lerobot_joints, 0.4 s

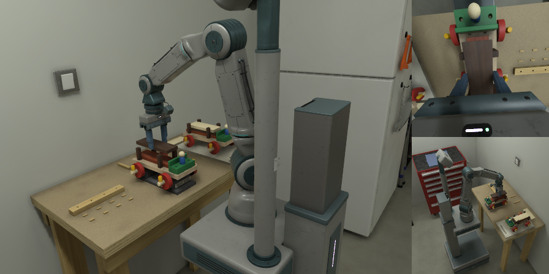R joints -44 6 -42 117 4 59 0, 445 32 151, 0 0 -100, 0 100 0, 55. Torso joints 457. Base. Camera -415 743 575, 62 -71 -35, -76 -64 -5
{"j1.pos": -44.3, "j2.pos": 5.8, "j3.pos": -42.0, "j4.pos": 116.7, "j5.pos": 4.4, "j6.pos": 59.0, "j7.pos": 0.2, "grip.pos": 50, "t1.pos": 456.8, "forward.pos": 0.0, "left.pos": 0.0, "turn_left.pos": 0.0}

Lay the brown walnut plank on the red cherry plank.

{"j1.pos": -44.0, "j2.pos": 6.5, "j3.pos": -41.8, "j4.pos": 117.6, "j5.pos": 5.1, "j6.pos": 57.5, "j7.pos": -0.4, "grip.pos": 41, "t1.pos": 456.8, "forward.pos": 0.0, "left.pos": 0.0, "turn_left.pos": 0.0}
